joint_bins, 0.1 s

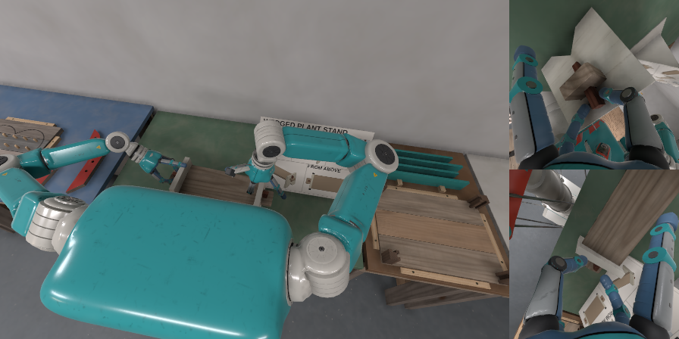R joints 78 44 -50 135 99 -98 120, 281 -105 259, 0 14 -99, 97 -25 -3, 31, tips 0 -22 123, 95 0 110, 0 22 123, -95 0 110. L joints 32 76 -44 124 -66 51 34, 336 201 145, -4 -75 -66, 100 -4 -2, 24, tips 0 19 123, 92 0 112, 0 -18 123, -94 0 111. Torso joints 482. Base. Camera -92 -152 878, 57 8 -82, 17 -99 2

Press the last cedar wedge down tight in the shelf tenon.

128 128 128 128 128 128 128 62 128 128 128 128 128 128 128 128 128 128 128 128 127 136 135 128 139 132 123 56 128 131 128 129 128 128 128 126 128 128 128 128 128 128 128 128
